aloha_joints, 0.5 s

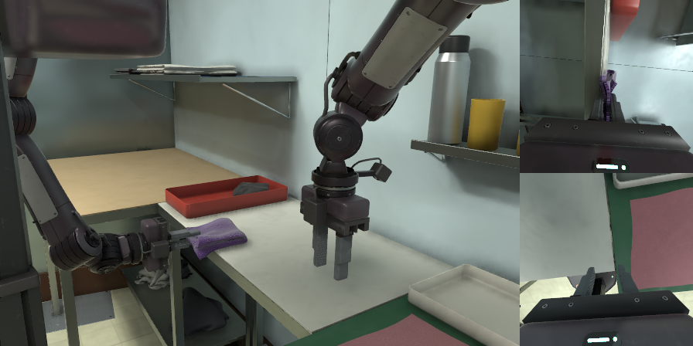R joints 53 64 -93 114 -61 -28 -34, 316 -254 93, 0 0 -100, -23 -97 0, 42. L joints -19 14 -47 55 57 43 -48, 328 159 9, 98 -18 -3, 3 0 100, 10. Torso joints 871. Base. Camera -168 -621 388, 65 72 -24, 74 -67 0
[-0.324, 0.251, -0.822, 0.953, 0.996, 0.745, -0.830, 0.09, 0.926, 1.112, -1.630, 1.983, -1.060, -0.494, -0.590, 0.38, 0.871, 0.000, 0.000, 0.000]

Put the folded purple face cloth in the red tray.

[-0.342, 0.312, -0.862, 1.058, 0.985, 0.659, -0.864, 0.05, 0.926, 1.112, -1.630, 1.983, -1.060, -0.495, -0.589, 0.38, 0.871, 0.000, 0.000, 0.000]
